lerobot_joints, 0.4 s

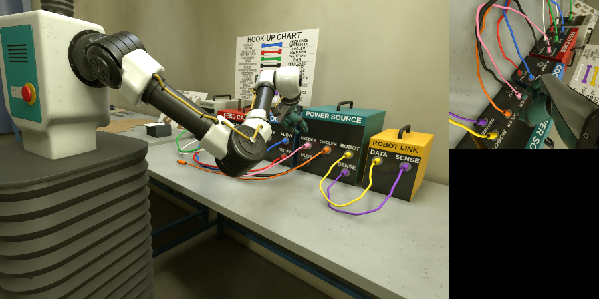R joints 27 48 106 48 -82 -71, 548 -478 198, 51 -55 -66, 46 82 -34, 13, tips 15 27 124, 15 66 125, 6 44 74, -10 40 66, -21 39 60. Torso joints 319. Base. Camera -367 -684 377, 84 47 -28, 50 -87 3
{"j1.pos": 27.0, "j2.pos": 47.8, "j3.pos": 106.3, "j4.pos": 47.6, "j5.pos": -81.7, "j6.pos": -71.2, "grip.pos": 13, "thumb_x.pos": 15.0, "thumb_y.pos": 27.1, "thumb_z.pos": 124.3, "index_x.pos": 15.4, "index_y.pos": 66.0, "index_z.pos": 125.1, "middle_x.pos": 6.1, "middle_y.pos": 43.8, "middle_z.pos": 74.0, "ring_x.pos": -9.8, "ring_y.pos": 40.3, "ring_z.pos": 65.9, "little_x.pos": -21.1, "little_y.pos": 39.0, "little_z.pos": 59.7, "t1.pos": 318.6, "forward.pos": 0.0, "left.pos": 0.0, "turn_left.pos": 0.0}

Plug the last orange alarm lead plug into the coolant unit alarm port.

{"j1.pos": 26.5, "j2.pos": 48.8, "j3.pos": 105.9, "j4.pos": 48.5, "j5.pos": -80.7, "j6.pos": -71.2, "grip.pos": 13, "thumb_x.pos": 15.5, "thumb_y.pos": 27.0, "thumb_z.pos": 124.5, "index_x.pos": 15.7, "index_y.pos": 65.2, "index_z.pos": 125.0, "middle_x.pos": 5.7, "middle_y.pos": 43.2, "middle_z.pos": 73.7, "ring_x.pos": -9.8, "ring_y.pos": 40.3, "ring_z.pos": 66.0, "little_x.pos": -21.4, "little_y.pos": 39.1, "little_z.pos": 59.2, "t1.pos": 318.7, "forward.pos": -9.7, "left.pos": 94.4, "turn_left.pos": 6.7}
